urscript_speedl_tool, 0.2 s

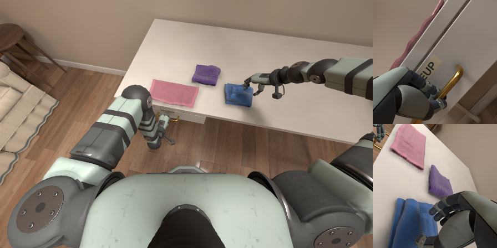R 305 521 402, -1 100 0, -71 -1 70, 37, tips 13 15 104, 18 64 105, 3 64 105, -10 64 102. L -111 735 356, 11 83 55, -18 56 -81, 0, tips 13 -35 103, 18 -44 106, 3 -41 104, -10 -45 102. Base. Head 0 66. Camera 1445, 0 92 40, 100 0 0

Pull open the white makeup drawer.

speedl(in_tool([0.000, 0.000, 0.000, 0.00, 0.00, 0.00]), a=5) # right
rq_move(139) # right
set_thumb([0.000, 0.000, 0.000]) # right
set_index([0.000, 0.000, 0.000]) # right
set_middle([0.000, 0.000, 0.000]) # right
set_ring([0.000, 0.000, 0.000]) # right
speedl(in_tool([0.003, 0.060, -0.033, -0.08, 0.00, 0.01]), a=5) # left
rq_move(255) # left
set_thumb([0.000, 0.000, 0.000]) # left
set_index([0.000, 0.000, 0.000]) # left
set_middle([0.000, 0.000, 0.000]) # left
set_ring([0.000, 0.000, 0.000]) # left
set_base([0.000, 0.000, 0.00])
set_head([0.00, 0.00])
